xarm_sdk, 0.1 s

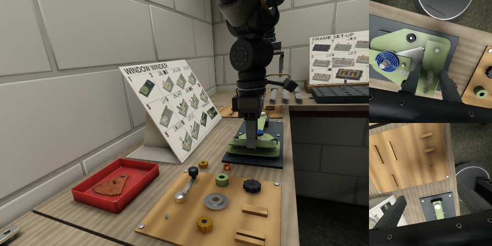R 485 -323 1032, 0 0 -100, -98 -20 0, 100. L 406 60 912, 0 0 -100, -21 98 0, 37. Base. Camera 236 549 1126, 59 -75 -29, -80 -59 -11
right.set_servo_cartesian([484.8, -322.9, 1032.4, -180.0, 0.2, -78.3])
right.set_gripper_position(774)
left.set_servo_cartesian([406.1, 60.0, 912.2, -179.8, -0.1, -168.0])
left.set_gripper_position(287)
base.move(0.0, 0.0, 0.0)

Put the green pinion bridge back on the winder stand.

right.set_servo_cartesian([484.4, -322.9, 1032.7, -180.0, 0.2, -78.3])
left.set_servo_cartesian([405.8, 60.4, 909.4, -179.8, -0.1, -168.0])
left.set_gripper_position(2)
